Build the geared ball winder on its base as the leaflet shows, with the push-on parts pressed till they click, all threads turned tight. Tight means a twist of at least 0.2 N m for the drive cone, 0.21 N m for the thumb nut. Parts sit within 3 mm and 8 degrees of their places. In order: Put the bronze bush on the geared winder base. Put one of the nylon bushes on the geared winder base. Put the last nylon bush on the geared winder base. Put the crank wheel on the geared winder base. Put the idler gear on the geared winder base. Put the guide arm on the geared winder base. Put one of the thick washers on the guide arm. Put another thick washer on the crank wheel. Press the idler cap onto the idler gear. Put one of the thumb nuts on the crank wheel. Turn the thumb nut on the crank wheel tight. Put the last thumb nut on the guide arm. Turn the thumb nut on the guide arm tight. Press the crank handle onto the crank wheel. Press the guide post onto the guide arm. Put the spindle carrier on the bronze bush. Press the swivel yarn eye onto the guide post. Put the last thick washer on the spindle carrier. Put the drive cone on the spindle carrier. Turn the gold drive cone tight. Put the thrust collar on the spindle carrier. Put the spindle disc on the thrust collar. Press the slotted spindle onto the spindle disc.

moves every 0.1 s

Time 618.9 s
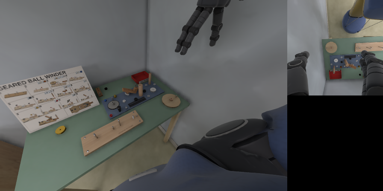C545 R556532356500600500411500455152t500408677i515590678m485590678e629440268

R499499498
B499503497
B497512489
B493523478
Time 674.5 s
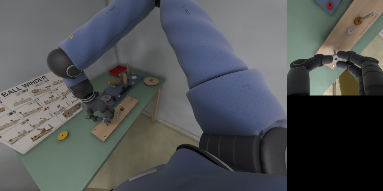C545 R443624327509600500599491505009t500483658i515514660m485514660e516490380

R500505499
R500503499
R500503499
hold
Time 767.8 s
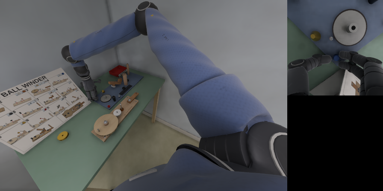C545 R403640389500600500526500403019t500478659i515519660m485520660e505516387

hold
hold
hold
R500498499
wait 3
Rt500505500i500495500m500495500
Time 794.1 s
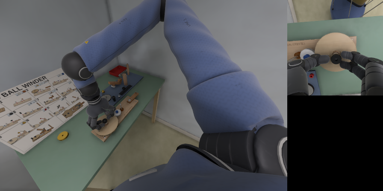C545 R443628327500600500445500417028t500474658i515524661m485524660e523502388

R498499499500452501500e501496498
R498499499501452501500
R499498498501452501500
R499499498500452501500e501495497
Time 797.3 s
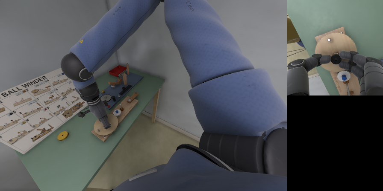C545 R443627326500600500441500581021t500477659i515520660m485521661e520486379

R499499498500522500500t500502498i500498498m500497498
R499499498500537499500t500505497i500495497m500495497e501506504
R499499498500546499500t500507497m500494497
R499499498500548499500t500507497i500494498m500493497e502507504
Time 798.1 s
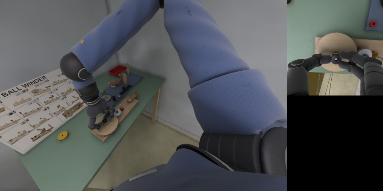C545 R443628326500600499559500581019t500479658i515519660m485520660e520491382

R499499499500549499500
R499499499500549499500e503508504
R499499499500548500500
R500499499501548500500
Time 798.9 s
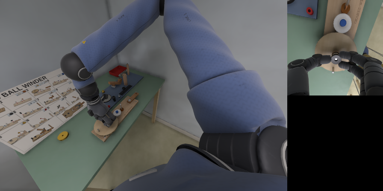C545 R443628327500600499588500453019t500478658i515519660m485520660e521496385

R500499499500549499500
R500498499501549499500
R500499499501548499500e502506504
R500499498500548499500
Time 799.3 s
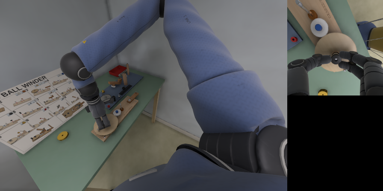C545 R443627327500600500535500406019t500479658i515519660m485520660e522498386

R500498498500548500500e504506504
R500499499500548500500
R500499498500548499500e503506503
R500498498500549499500
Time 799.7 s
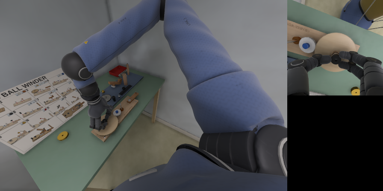C545 R443627327500600500466500406019t500478658i515519660m485520660e522501387

R500498498500548499500e503506503
R500499498500548499500
R500499498500548499500e502506503
R500498498500549499500
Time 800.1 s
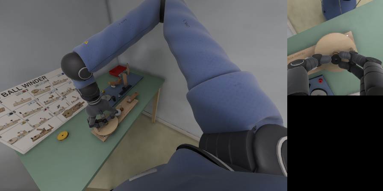C545 R444628327500600500413500452019t500478658i515519660m485520660e523503388

R500498498500549500500
R500499498500548500500e504506503
R500498498500548499500
R499498498500548499500
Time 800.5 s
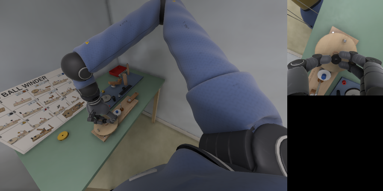C545 R444628326500600500401500512019t500478658i515519660m485520660e523505389

R499499498500536499500e501505502
R500498498500517500500
hold
Rt500505498
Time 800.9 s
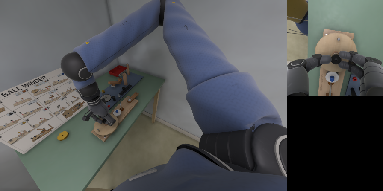C545 R444628326500600500410500544019t500478658i515519660m485520660e523506389

Rt500504498i500496498m500495498
Rt500502499i500498499m500498499
R500499499500499500500t500500499i500501500m500501500
R500499499500496500500t500499500i500501500m500501500
R500499499500493500500t500497500i500503500m500503500
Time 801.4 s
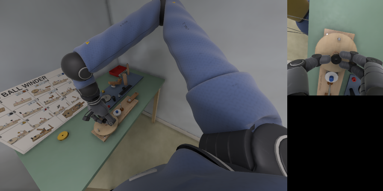C545 R444628326500600500408500540022t500477658i515521660m485522660e523506390

R499499499500482500500t500497500i500503500
R499499500500466500500
R500499500501455501500m500502500e503495499
R500499500501452501500i500501500m500501500
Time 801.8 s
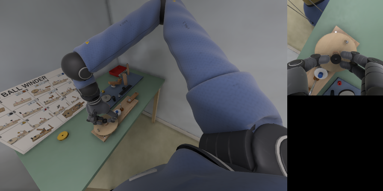C545 R444628326500600500401500489027t500474658i515523660m485524660e523505389

R499498499500452500500e502494499
R498498500500452500500
R499499500500452501500
R499499499500452501500e502496499
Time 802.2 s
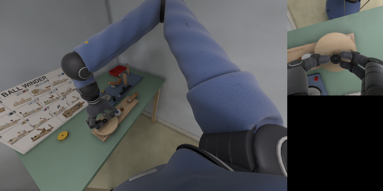C545 R443628327500600499432500427028t500474658i515524661m485524660e523503388

R499499499500451501500
R498499499501452500500e499494498
R499499499501452500500
R498498499500452501500e502495498
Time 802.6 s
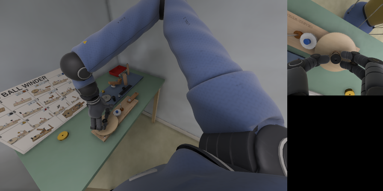C545 R443627327500600500487500401028t500474658i515524661m485524660e522500387

R498499499500452501500
R499499499500452501500
R499499498500452500500e500495498
R499499498501452500500
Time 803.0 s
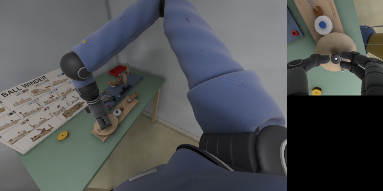C545 R442627327500600500563500422028t500474658i515524661m485524660e522498386

R499499497501451501500e499494497
R499499497500451501500
R499499498500452501500e501495498
R499499498500452501500
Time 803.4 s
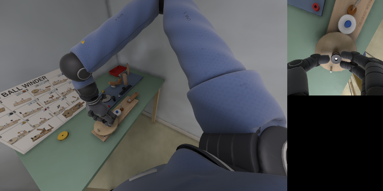C545 R442628326500600500598500482028t500474658i515524661m485524660e520495384

R500498498500452500500
R500499498500452500500e501495498
R500499498500452501500
R500499497500452501500
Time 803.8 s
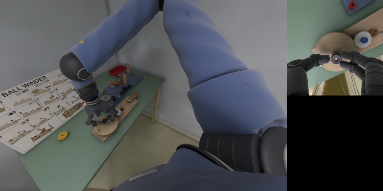C545 R442628326500600500586500551028t500474658i515524661m485524660e520492383

R501499498500452501500e501495497
R500499498500452501500
R500498498500452501500
R501499499500452500500e501495498
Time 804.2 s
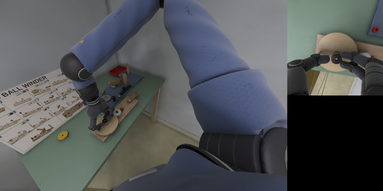C545 R443628326500600500531500595028t500474658i515524661m485524660e520490382

R501499499501452500500
R500499498501452501500
R501499499500452501500e503496498
R501499500500452500500
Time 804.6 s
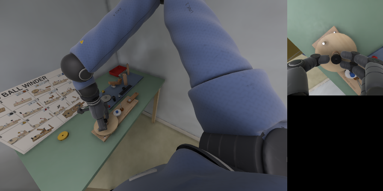C545 R443628326500600500470500595028t500474658i515524661m485524660e520487380

R500499500500461500500
R499499498500479500500
hold
hold
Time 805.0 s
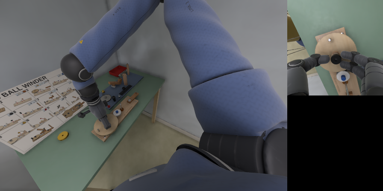C545 R443628326500600500438500578028t500474658i515524661m485524660e519486380

R500499499
Rt500505501i500494500m500495500
R500499499500501500500
R500499499500503500500m500495500
R499499499500506500500t500499499i500499499m500499499
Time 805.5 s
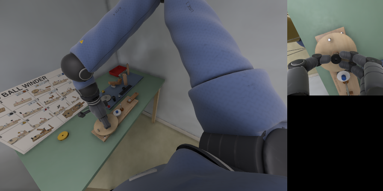C545 R443628326500600500440500580021t500477659i515521661m485521661e520486380

R499499498500516500500t500502498i500497498m500498498e502502501
R499499498500532500500t500505496i500495497m500496497
R499499498500543499500t500508496i500494497m500494497e502506504
R499499499500547499500
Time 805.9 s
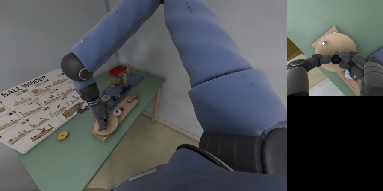C545 R443627326500600500477500597019t500478658i515519660m485521660e520488380

R499498499500548499500i500493497m500493497e502506504
R499498499500549500500m500493498
R499498499501549500500
R499498499500548499500e502506504
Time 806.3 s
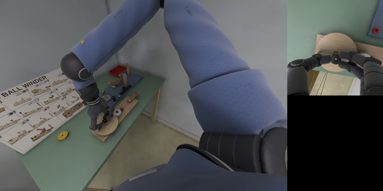C545 R443628326500600500546500589019t500478658i515519660m485520660e520491382

R499499499500548499500
R499499498500548499500
R499498499500548500500e503508503
R499498499501548500500
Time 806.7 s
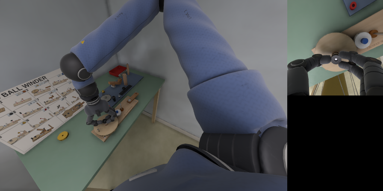C545 R442628326500600499593500537018t500478658i515519660m485520660e521493383

R499498499501549499500e502506504
R499498499500549499500
R499499499500548499500e503506504
R499499499500548499500
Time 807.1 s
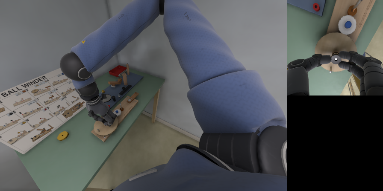C545 R442628327500600500597500475019t500478658i515519660m485520660e521496385

R499498499500548499500e503506503
R499498499500548500500
R500498499501548499500e502506504
R500498499501548499500
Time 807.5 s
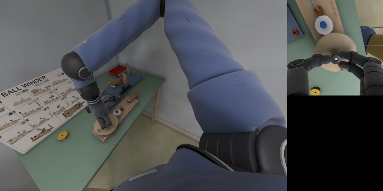C545 R443627327500600500550500413019t500478658i515519660m485520660e522498386

R499498499500549499500e502506503
R500498499500548499500
R500498499500548499500e503506503
R499498499500548499500
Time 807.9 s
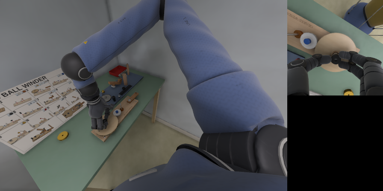C545 R443628327500600500490500401018t500478658i515519660m485520660e522501387

R500498499500549500500e505506503
R500498499500549500500
R500498499500548499500
R500498499500548499500e502506503
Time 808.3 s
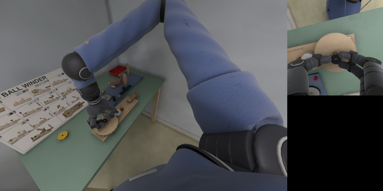C545 R444628327500600500421500438019t500478658i515519660m485520660e523503389

R499498498500548499500
R499498498500549499500e503504503
R500498499500548499500
R500498498500548499500e503506503
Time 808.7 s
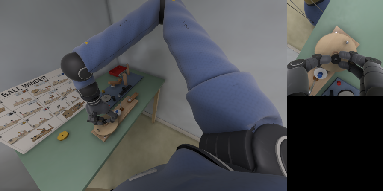C545 R444628326500600500400500505019t500478658i515519660m485520660e522505389

R500498498500542500500
R500498499500525500500
hold
R500498499500501500500
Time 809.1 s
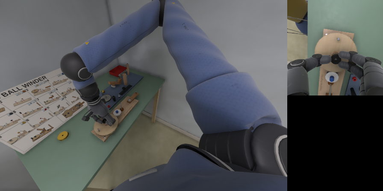C545 R444628326500600500410500544019t500478658i515518660m485520660e523507390

Rt500506498m500493496
hold
Rt500504498i500496498m500495497
R500498499500498500500t500501500i500499500m500499500
R500498499500497500500t500499499i500501500m500501500
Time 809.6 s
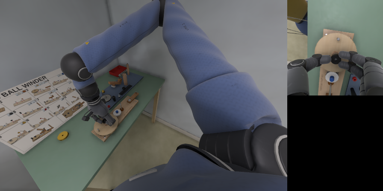C545 R444628326500600500410500543019t500478658i515519660m485520660e523507390

R500498499500494500500t500498500i500502500m500503501
R500499499500487500500t500497500i500503500m500504500
R500499500500472500500t500497500e503496499
R500499500500458501500i500502499
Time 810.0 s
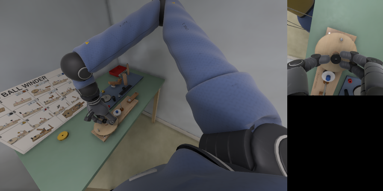C545 R444628326500600500404500530025t500475658i515522661m485523661e523506389

R499499499500452501500t500500499e503495499
R499499500500452501500t500501500i500502500
R499499500501452500500i500502500
R499499500501452500500t500500501e501494499
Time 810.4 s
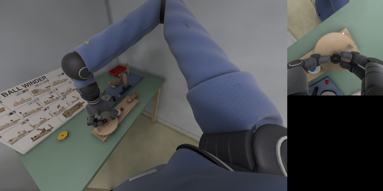C545 R443628327500600500412500453027t500475658i515524660m485524661e523504389

R499498499500452501500
R499498499500452501500
R499499499500452500500e500496498
R498500499500452500500
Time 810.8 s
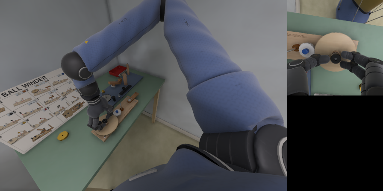C545 R443627327500600500463500407028t500474659i515525660m485524661e522501387

R498499499500452501500e500495497
R498499499500452501500
R499498498501452501500
R499499498501452501500e500495498
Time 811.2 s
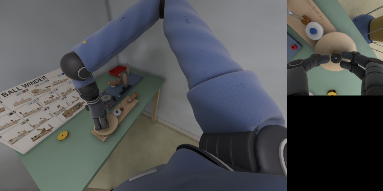C545 R443627327500600500533500406028t500474659i515525660m485524661e522499386

R499499498500452501500
R499499498500452500500e500495498
R499499498500452500500
R498499498500452501500e499494496
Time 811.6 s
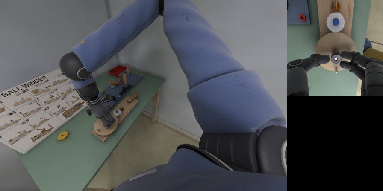C545 R442628327500600500587500450028t500474659i515525660m485524661e521496385

R499499498500452501500
R500498498501452501500
R500499497500452501500
R500499497500452501500e501495498
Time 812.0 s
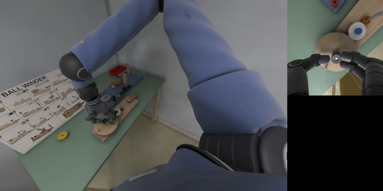C545 R442627326500600500599500511028t500474659i515525660m485524661e520494384

R500499498500452500500
R500498498501452500500
R500499498500452501500e502495497
R501499498500451501500
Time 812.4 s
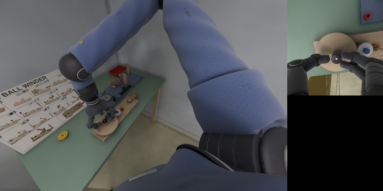C545 R442628326500600500561500579028t500474659i515525660m485524661e519491382

R501499499500452501500
R501499499500452501500e502496498
R501499499500452500500
R500498498500452500500
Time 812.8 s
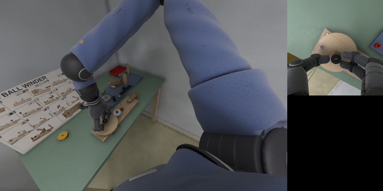C545 R443628326500600500494500600028t500474659i515525660m485524661e519488380

R500499499500452501500e502496498
R501499500500455501500
R501499499500471500500
hold
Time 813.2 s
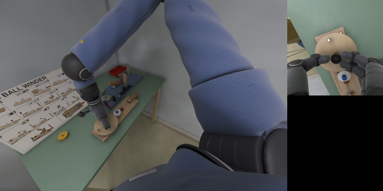C545 R443628326500600500439500579028t500474659i515525660m485524661e519486380

hold
hold
Rt500505500i500495500m500494499
R499499499500502500500
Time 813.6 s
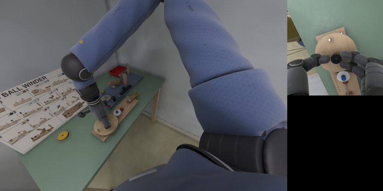C545 R443628326500600500439501579024t500476659i515523660m485522660e519486379

R499499499500505500500i500495500
R499499499501510500500t500499500i500498500m500499500
R499499498501525500500t500502498i500498499m500498499
R499499498500540500500t500505497i500497498m500496498e502506503
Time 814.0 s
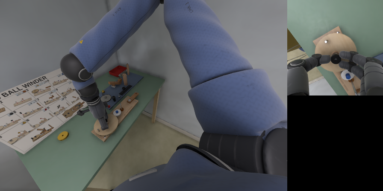C545 R443628326500600500462500592021t500477658i515520660m485522661e519487380

R499499498500547499500i500496498m500495498
R499499498500548499500t500505498i500496498m500493497
R499499498500548500500t500506497i500495497e503508505
R499499498500549500500
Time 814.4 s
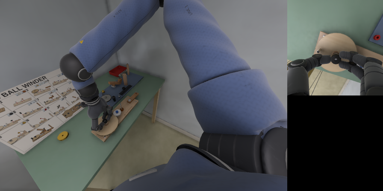C545 R443628326500600500523500597020t500478658i515520660m485521660e520489381

R499499498500548499500e503507505
R499499498500548499500
R499499498500548500500m500492496e503507504
R499499498500549500500
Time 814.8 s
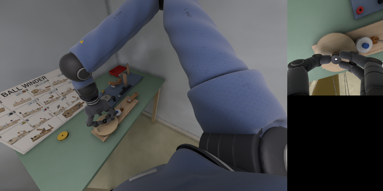C545 R442628326500600500586500551020t500479658i515520660m485521660e520492382

R499499498500549500500
R499498499500548499500e503507504
R499498498500548499500
R499498498500548500500e503507503
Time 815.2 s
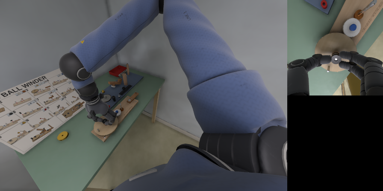C545 R442628327500600500598500482020t500479657i515521660m485521660e520495384

R499498498500548500500
R499498498500548499500e503506504
R499498499500548499500
R499498498501548499500
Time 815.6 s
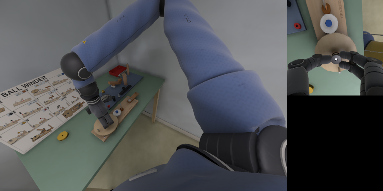C545 R443628327500600500563499422020t500479657i515520660m485521660e521497386

R499498498501549500500e502506503
R499498498500548500500
R499498499500548499500e503506503
R499498499500548499500
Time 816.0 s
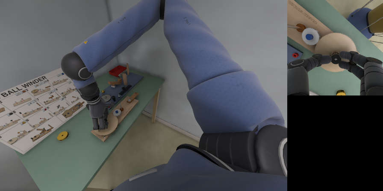C545 R443628327500600500497500400020t500479657i515520660m485521660e522500387

R499498499500549499500t500504498e502505502
R499498499500549499500
R499498499500548499500
R499498499500548500500e503506502
